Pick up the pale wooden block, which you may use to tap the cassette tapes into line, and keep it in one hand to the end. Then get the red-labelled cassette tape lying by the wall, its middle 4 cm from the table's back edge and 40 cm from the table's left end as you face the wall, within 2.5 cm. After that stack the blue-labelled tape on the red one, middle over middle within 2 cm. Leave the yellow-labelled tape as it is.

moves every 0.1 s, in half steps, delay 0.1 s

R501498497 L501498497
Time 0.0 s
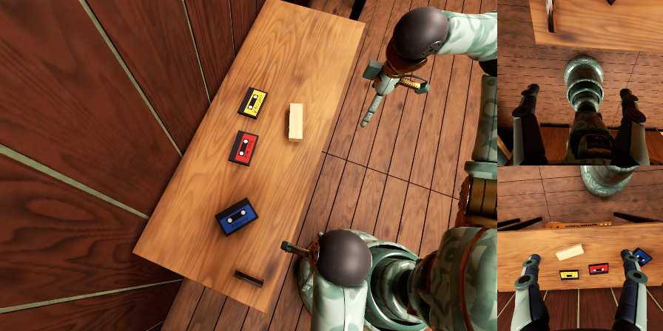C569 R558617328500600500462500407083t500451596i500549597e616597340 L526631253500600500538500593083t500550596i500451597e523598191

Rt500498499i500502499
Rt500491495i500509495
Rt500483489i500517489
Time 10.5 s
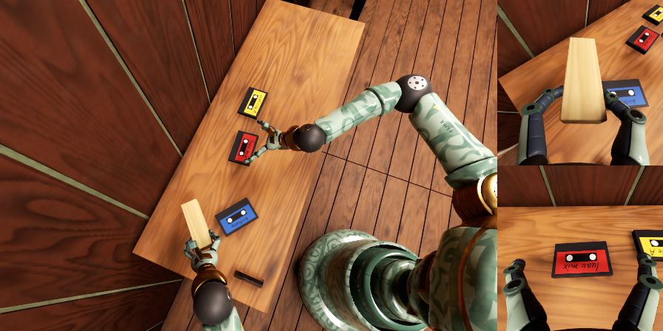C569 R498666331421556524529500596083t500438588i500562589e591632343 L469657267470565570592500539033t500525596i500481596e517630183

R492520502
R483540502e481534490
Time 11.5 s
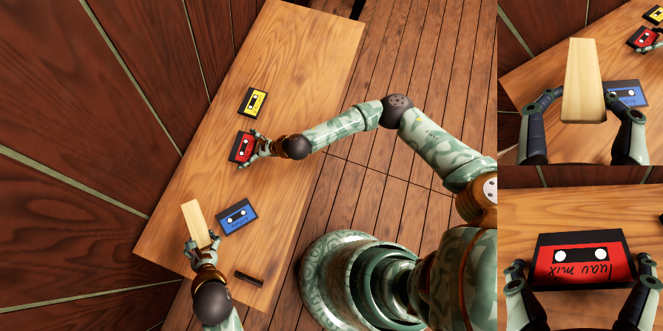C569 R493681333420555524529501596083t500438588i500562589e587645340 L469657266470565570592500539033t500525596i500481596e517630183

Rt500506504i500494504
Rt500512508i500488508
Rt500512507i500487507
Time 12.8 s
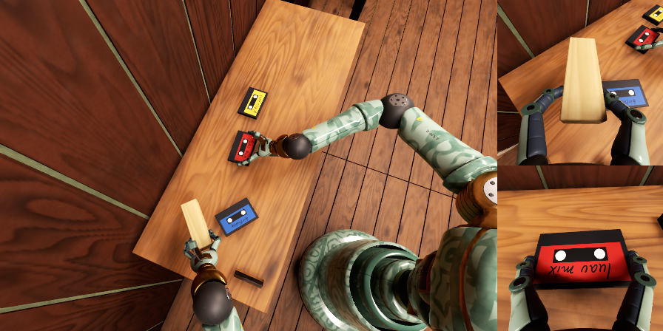C569 R493679333420556524529501596083t500447594i500553594e587644340 L469657267470565570592500539033t500525596i500481596e517630184

R470464520502504499500
R444484536502508499500
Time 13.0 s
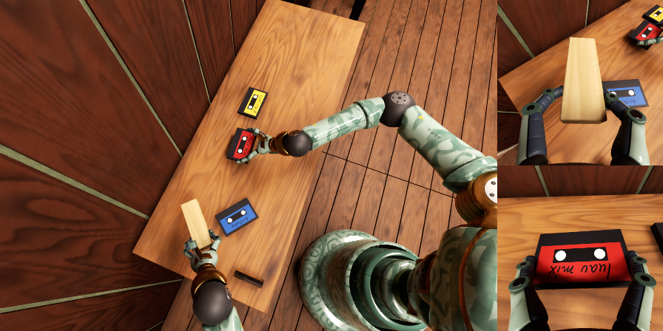C569 R491674334421556524530500595083t500447594i500553594e585642340 L469657267470565570592500539033t500525596i500481596e517630183

R435498543500510500500
R436504542500510500500e433494458
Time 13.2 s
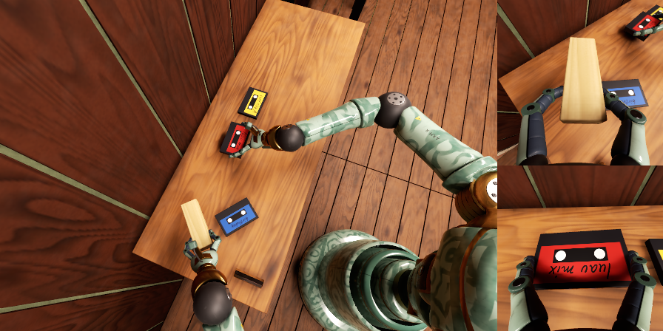C569 R486673337421556527532500595083t500447594i500553594e582641338 L469657266470565570592500539033t500525596i500481596e517630183

R450502533500508500500
R467500524
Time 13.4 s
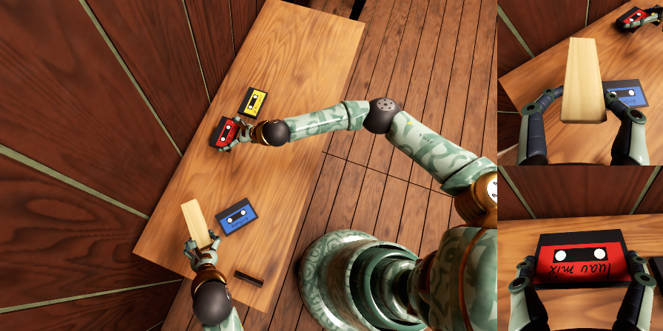C569 R477674343423556530536500593083t500447594i500553594e573641332 L469657267470565570592500539033t500525596i500481596e517630183

R486500512
hold
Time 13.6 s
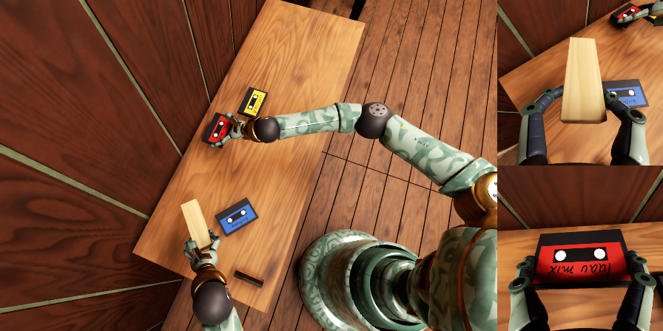C569 R475674345423556531537500593083t500447594i500553594e571641331 L469657266470565570592500539033t500525596i500481596e517630183

hold
hold
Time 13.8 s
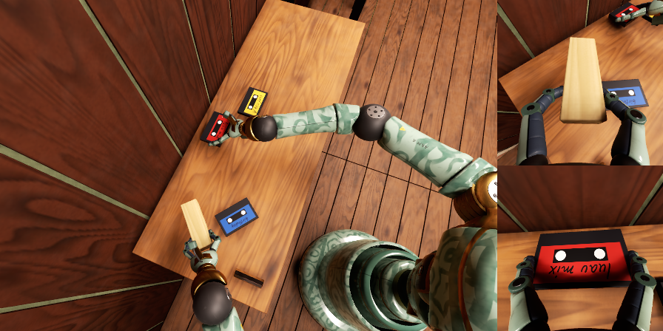C569 R474674345423556531537500593083t500447594i500553594e570641330 L469657266470565570592500539033t500525596i500481596e517630183

R504498498500502500500
R500500500
R485508506
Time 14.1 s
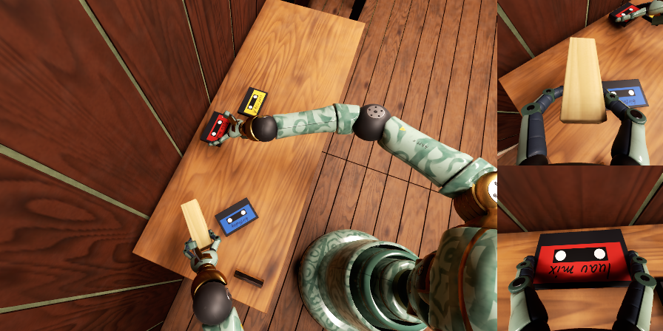C569 R474674346423556531538500593083t500447594i500553594e570641330 L469657266470565570592500539033t500525596i500481596e517630183

R474518511
R480524508
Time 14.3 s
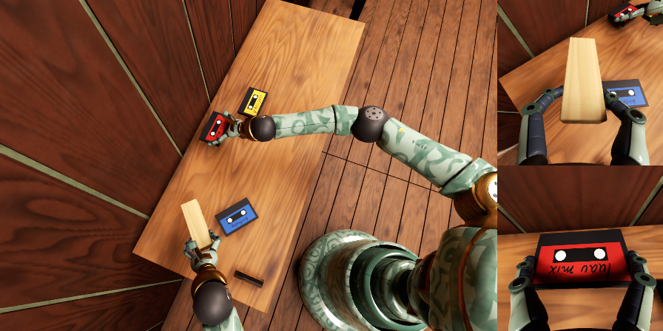C569 R472675346423556531538500592083t500447594i500553594e568641328 L469657266470565570592500539033t500525596i500481596e517630183

R490524503
hold
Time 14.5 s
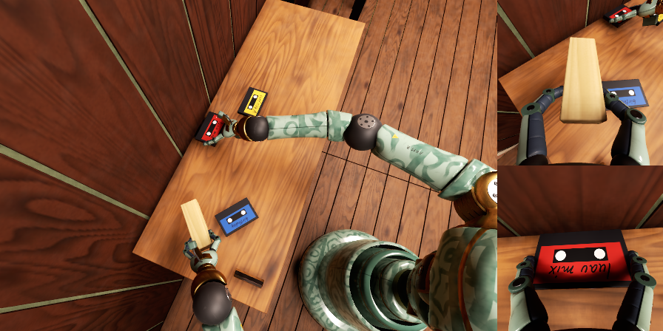C569 R469679348423556531538500593083t500447594i500553594e563643322 L469657266470565570592500539033t500525596i500481596e517630183

R504502498500502500500
hold
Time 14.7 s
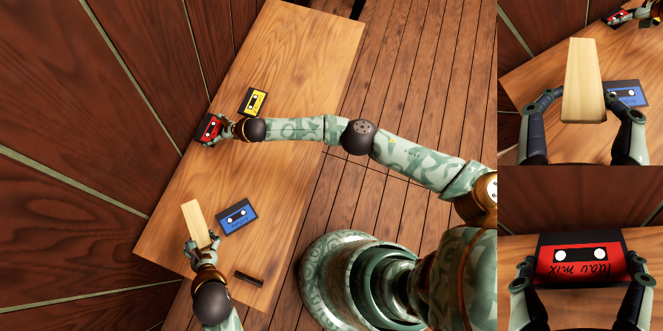C569 R468680348423556531538500592083t500446594i500553594e563643322 L469657266470565570592500539033t500525596i500481596e517630183

hold
Rt500516505i500474506
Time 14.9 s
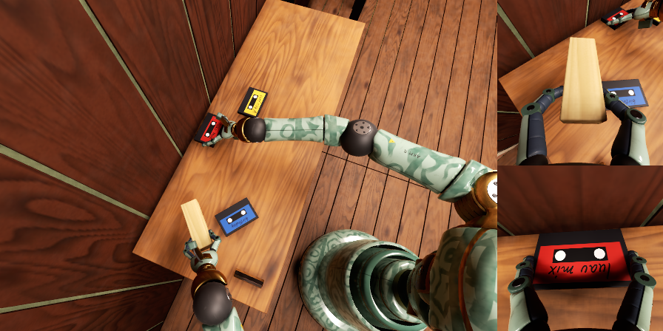C569 R468680348424556532539500592083t500446594i500553594e563643321 L469657266470565570592500539033t500525596i500481596e517630183

Rt500505502i500491503
Rt500499500i500501500
Rt500497499i500503498
Rt500496498i500505497
Rt500493494i500509494
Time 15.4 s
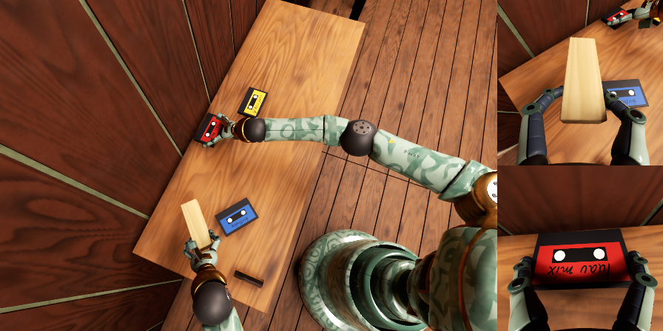C569 R468680348424556532539500592083t500442592i500556593e563643321 L469657266470565570592500539033t500525596i500481596e517630183

Rt500494495
Rt500498498i500502499
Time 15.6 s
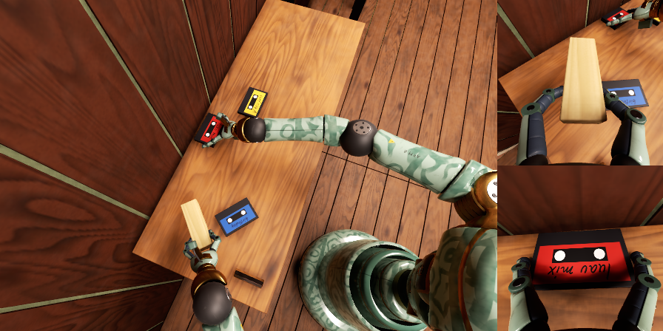C569 R468680348424556532539500592083t500440591i500558591e563643321 L469657266470565570592500539033t500525596i500481596e517630183

R507494496t500501501
R512474493
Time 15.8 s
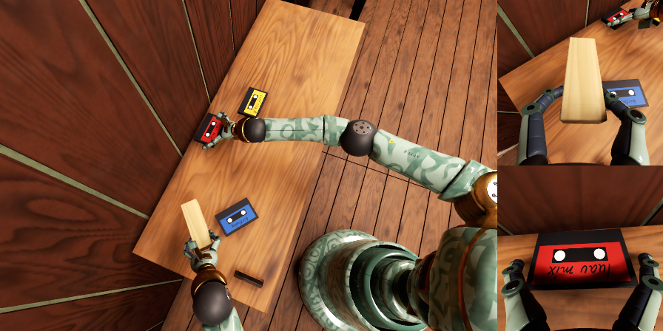C569 R468680348424556532539500592083t500437588i500562588e563643322 L469657266470565570592500539033t500525596i500481596e517630183

R519454488500498500500t500502501
R525452466500488496500
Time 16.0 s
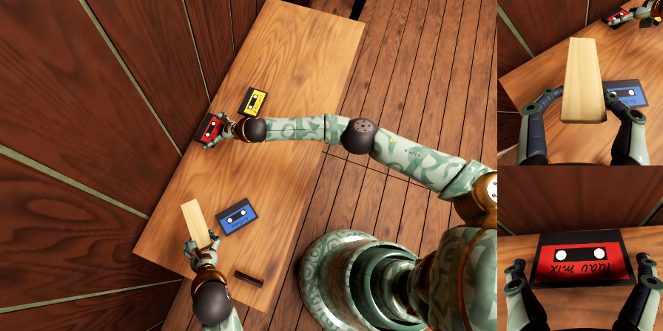C569 R470677347424556532539500592083t500438589i500561590e566641325 L469657266470565570592500539033t500525596i500481596e517630183

R532462445500478491500
R533474430499470489500e529480530
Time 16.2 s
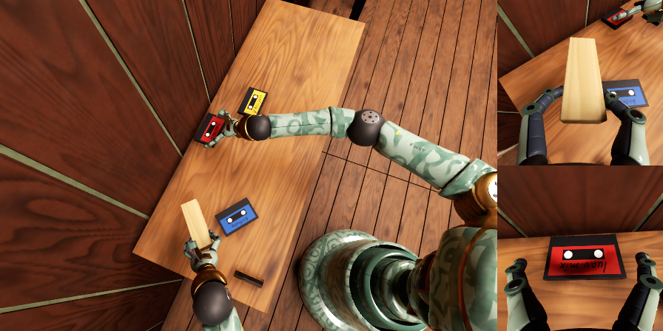C569 R472672343423558527533499594083t500440589i500561590e570639330 L469657266470565570592500539033t500525596i500481596e517630183

R532484424497466490500e523482522
R533492421498466492500e520490517
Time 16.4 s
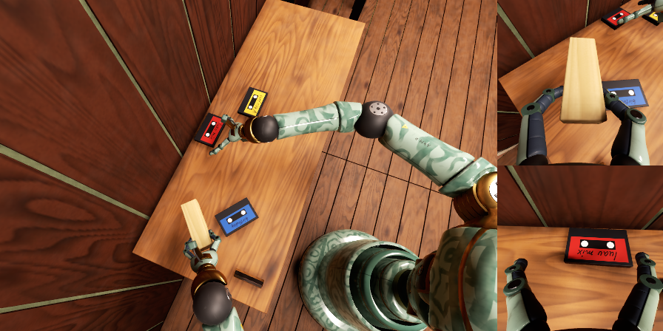C569 R475670337423560521525498597083t500440589i500561590e571638332 L469657266470565570592500539033t500525596i500481596e517630183

R533492421499466494500e518496513
R531492422498464496500e515498510
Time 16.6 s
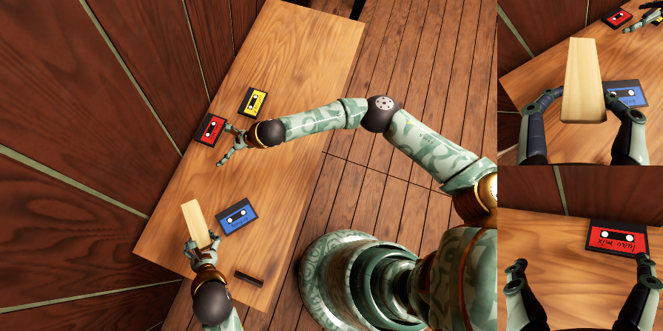C569 R478670328423563510512499599083t500440589i500561590e574636334 L469657266470565570592500539033t500525596i500481596e517630183

R531492422497464499500e511498508
R531492422498466501500e507500505
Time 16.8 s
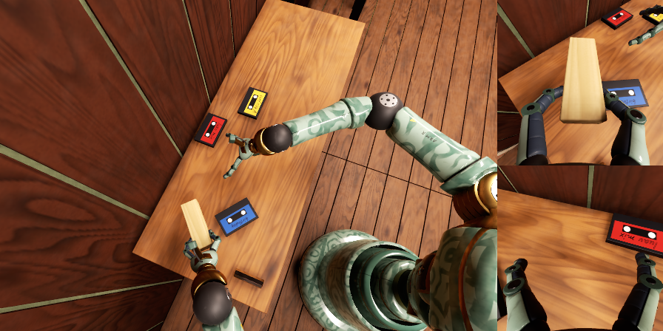C569 R481669320423564500499499600083t500440589i500561590e576636335 L469657266470565570592500539033t500525596i500481596e517630183

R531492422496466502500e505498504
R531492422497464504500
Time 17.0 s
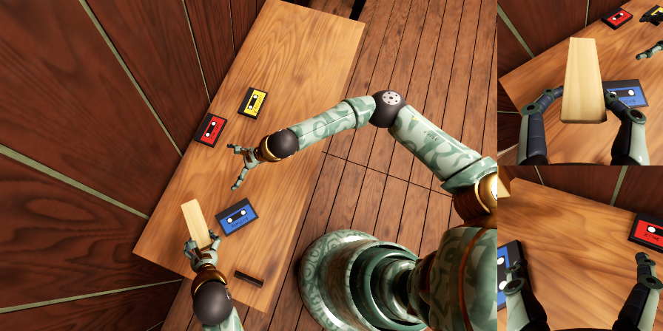C569 R485668309424564487483500598083t500440589i500561590e578636337 L469657266470565570592500539033t500525596i500481596e517630183

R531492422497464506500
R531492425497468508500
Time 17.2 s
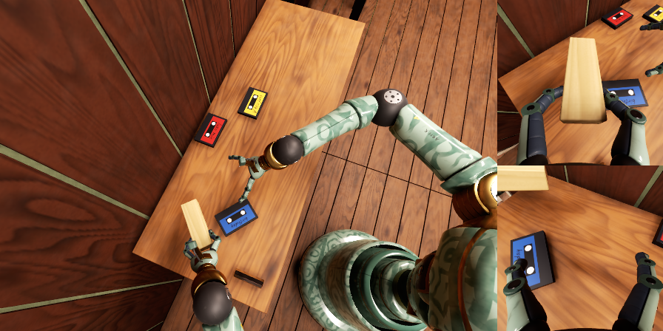C569 R489667300426562476469501595083t500440589i500561590e579636337 L469657266470565570592500539033t500525596i500481596e517631183

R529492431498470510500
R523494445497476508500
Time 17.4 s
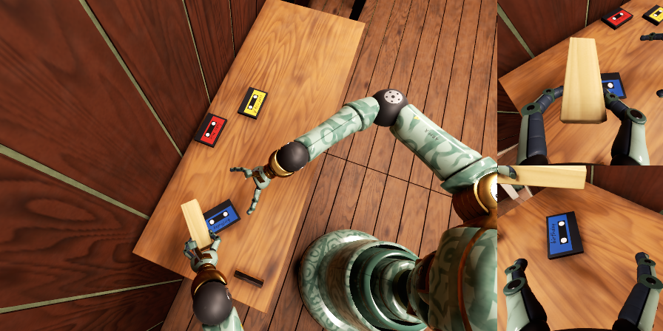C569 R491667294427561469461501592083t500440589i500561590e579636337 L469657266470565570592500539033t500525596i500481596e517631183

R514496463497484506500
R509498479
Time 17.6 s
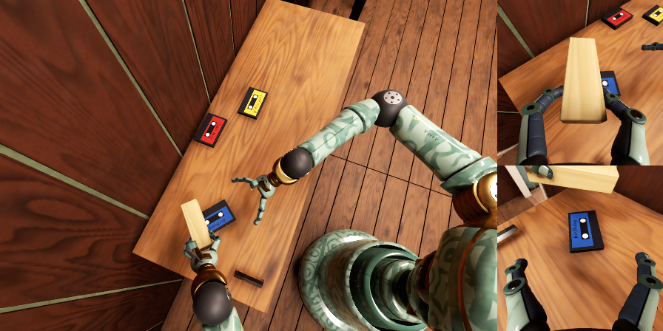C569 R493666288428558461452500588083t500440589i500561590e579637337 L469657266470565570592500539033t500525596i500481596e517631183

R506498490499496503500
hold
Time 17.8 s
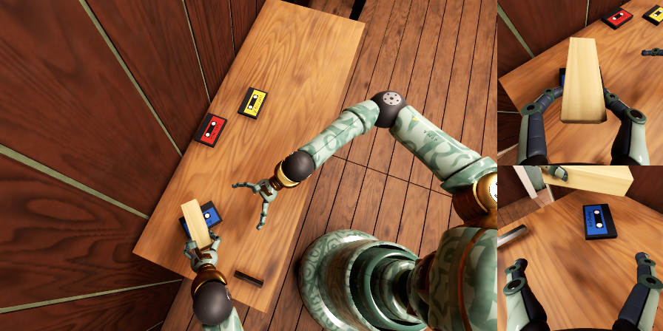C569 R494666285429556458449500586083t500440589i500561590e579638337 L469657266470565570592500539033t500525596i500481596e517631183

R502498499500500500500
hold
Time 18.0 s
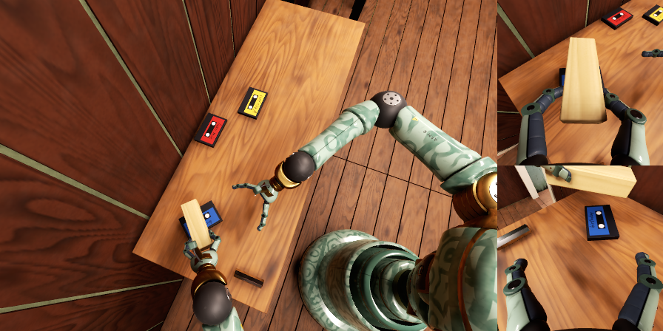C569 R494666285429556458449500586083t500440589i500561590e579638337 L469657266470565570592500539033t500525596i500481596e517631183

hold
R482498496t500505504i500494504 L521492484
R459498495t500511507i500488507 L540486468
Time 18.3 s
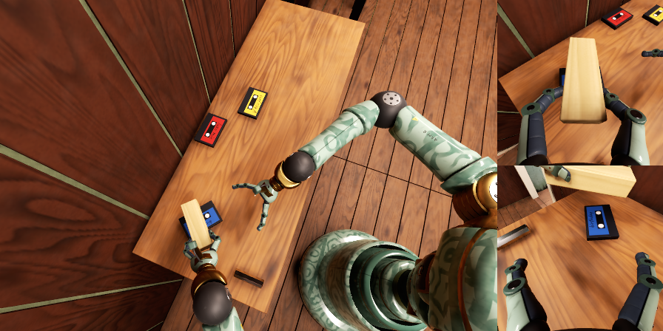C569 R494666285429556458449500586083t500440589i500561590e579638337 L469657266470565570592500539033t500525596i500481596e517631183

R444496493i500488507e453492466 L554482451
R435496493t500510504i500492503 L565478443
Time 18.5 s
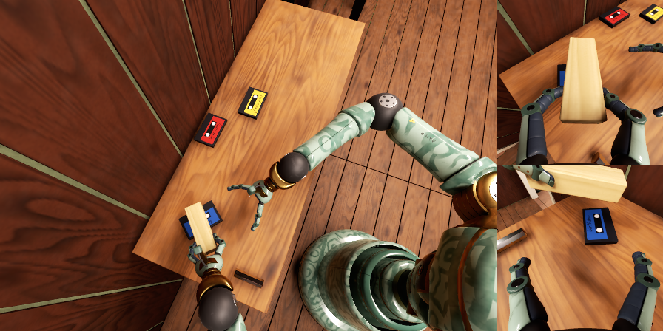C569 R490666285429556458449500586083t500444593i500556593e575638335 L473656263470565570592500539033t500525596i500481596e519630179

R434498494500498500500t500504502i500492503 L572476439
R436498495t500499500i500497500 L570476440
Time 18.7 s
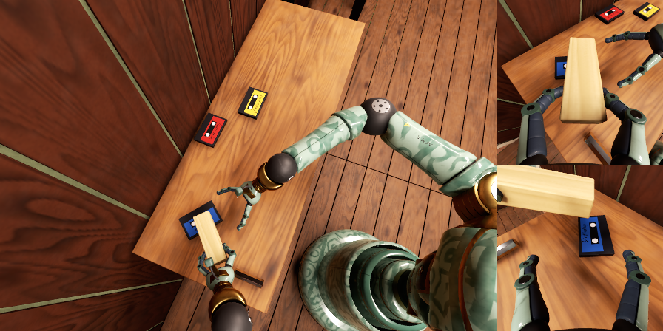C569 R482666284429556458449500586083t500450596i500550596e570636330 L479654257470564570592500539033t500525596i500481596e522628171

R450498495t500499500i500497500 L567476442
R466498495t500502500i500499500 L562478447
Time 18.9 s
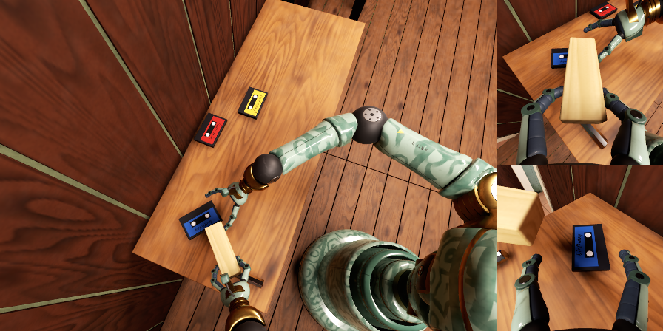C569 R475666283429556457448500585083t500452597i500546597e565637325 L487652250470565570592500539033t500525596i500481596e527628163

R483498498t500504502i500493502 L551484460502500499500
Rt500513503i500479502 L535488472
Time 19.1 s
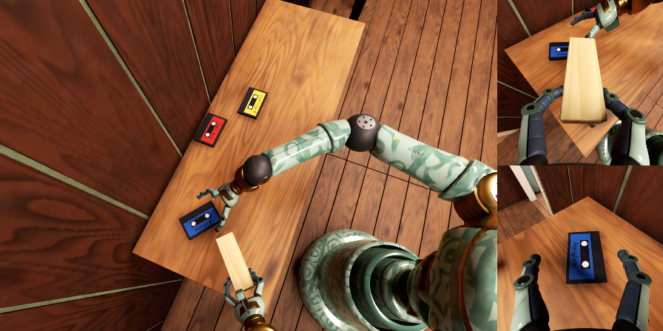C569 R471666283430556457448500585083t500452597i500545597e561638321 L493649244470564570592500539033t500525596i500481596e532627156

Rt500501500i500497501 L520492487500500500500
R504498503t500507501i500489501
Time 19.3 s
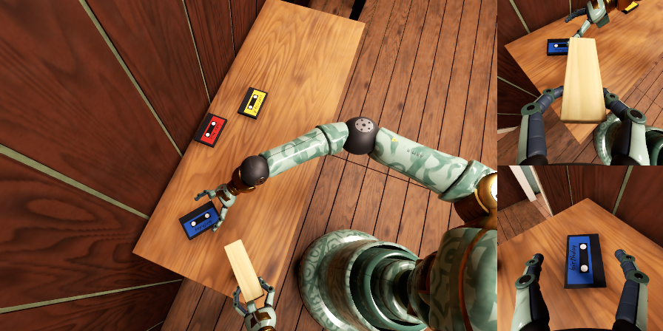C569 R470666283430556457448500585066t500459599i500535599e561638321 L498648241470564571592500539033t500525596i500481596e536627152

Rt500495498i500512498
Rt500496498
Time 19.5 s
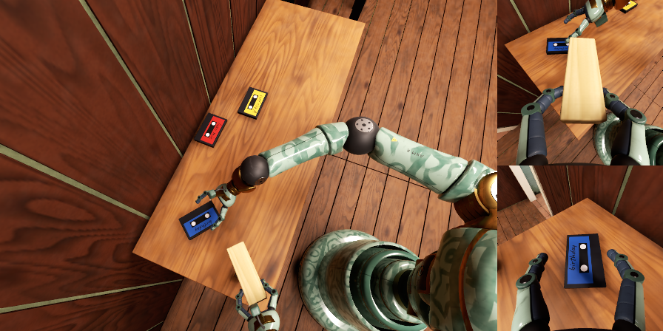C569 R470666283429556457448500585067t500458598i500535599e561638321 L498648240470564571592500539033t500525596i500481596e536627152

Rt500495498
hold
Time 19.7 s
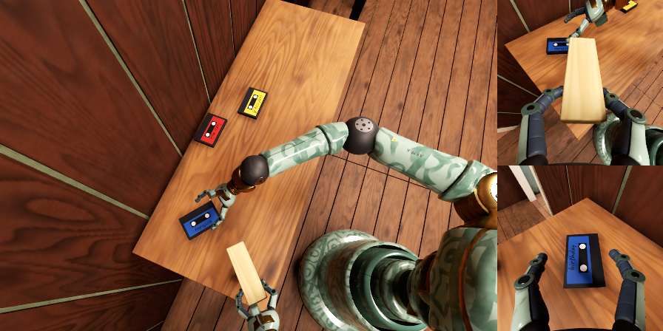C569 R470666283429556457448500585076t500456597i500542598e561638321 L498648240470564571592500539033t500525596i500481596e536627152

hold
R504496503
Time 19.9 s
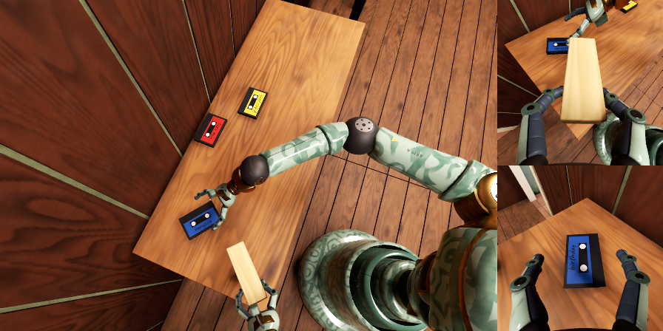C569 R470666283429556457448500585080t500454597i500545597e561638321 L498648240470564571592500539033t500525596i500481596e536627152

hold
hold
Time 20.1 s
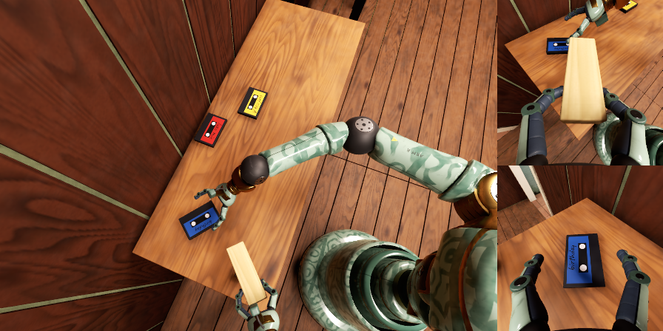C569 R470666283429556457448500585080t500454597i500545597e561638321 L498648241470564571592500539033t500525596i500481596e536627152

hold
R495518494
R485540490
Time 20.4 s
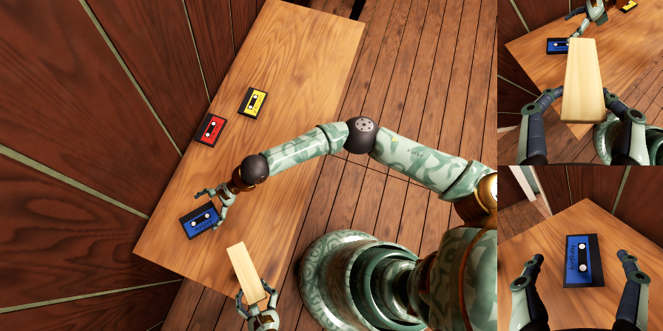C569 R470666283429556457448500585080t500454596i500545597e560639320 L498648241470564571592500539033t500525596i500481596e536627152

R483550489498502501500 L502498499
R486548491
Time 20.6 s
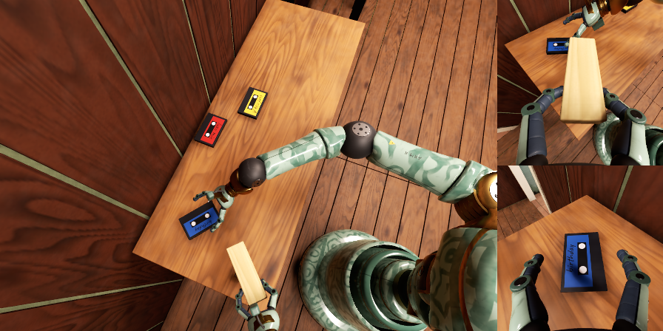C569 R467671282429556457448500585080t500454596i500545597e559643316 L498648241470564571592500539033t500525596i500481596e536627152

R493540495
R498530496501500502500
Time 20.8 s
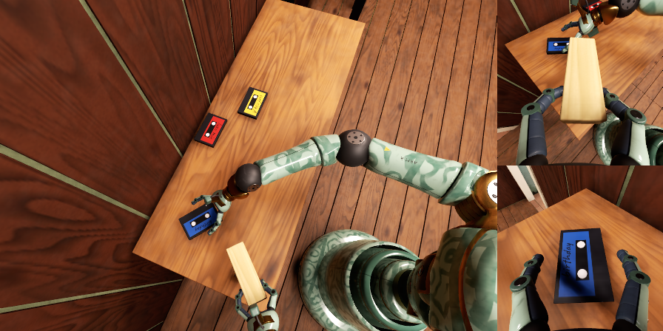C569 R466676281429556457449501586080t500454597i500545597e558644314 L498648240470564571592500539033t500525596i500481596e536627152

R503516496
hold
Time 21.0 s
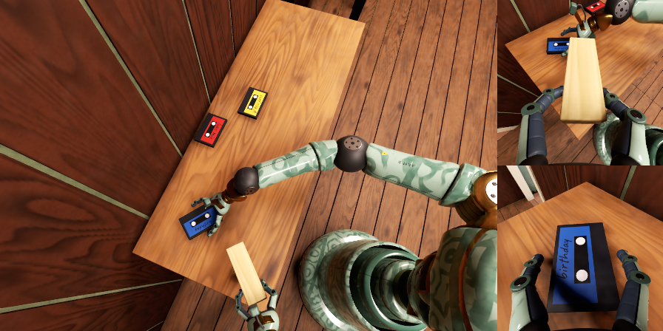C569 R465680281429556457449500586080t500454597i500545597e558647312 L498648240470564571592500539033t500525596i500481596e536627152

R504498500
hold
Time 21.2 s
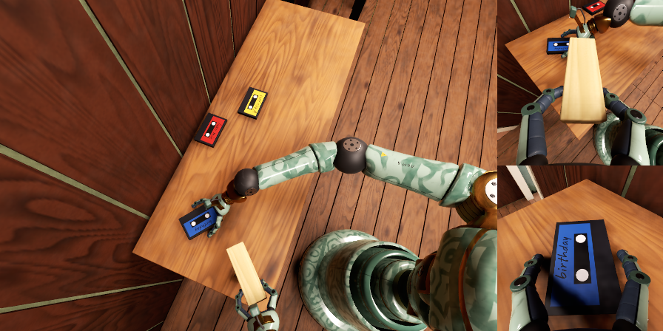C569 R465680280429556457449500586080t500454596i500545597e558647312 L498648240470564571592500539033t500525596i500481596e536627152

Rt500505500i500495500
Rt500513500i500489500
Ri500489500
Rt500509500i500489500
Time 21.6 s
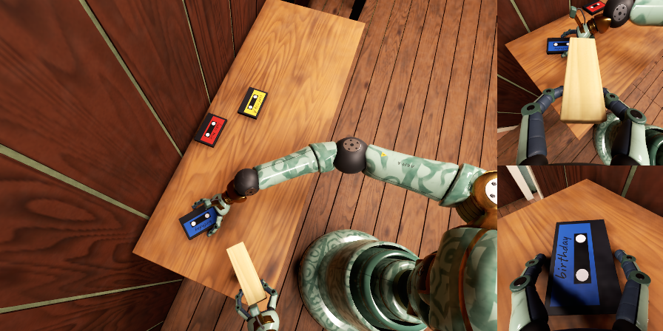C569 R465680280429556457449500586070t500459597i500540597e558647312 L498648240470564571592500539033t500525596i500481596e536627152

Rt500502500i500499500
Rt500503501i500487500 Li500539475
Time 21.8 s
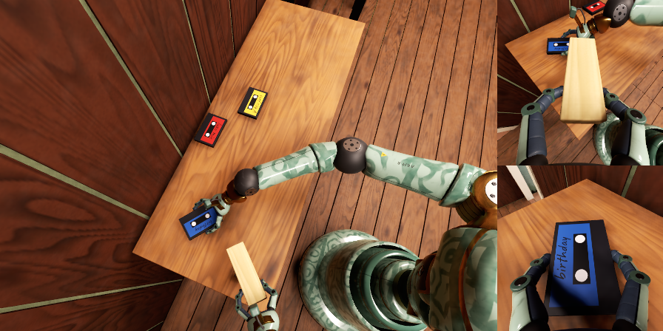C569 R465680280429556457449500586061t500465597i500536597e558647312 L498648240470564571592500539033t500525596i500481596e536627152

Rt500513501i500474498
Rt500520499i500465493
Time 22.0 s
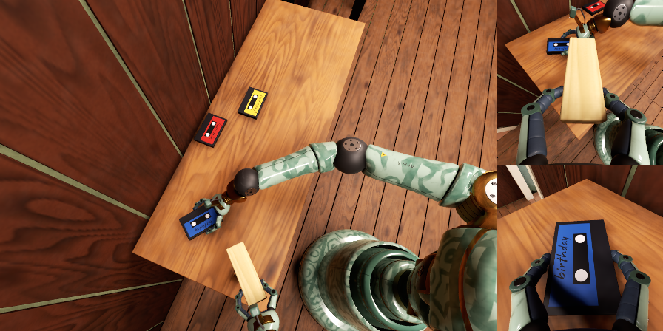C569 R465680280429556457449500586061t500464597i500536597e558647312 L498648240470564571592500539033t500525596i500481596e536627152

Rt500522499i500469494
Rt500526496i500467491
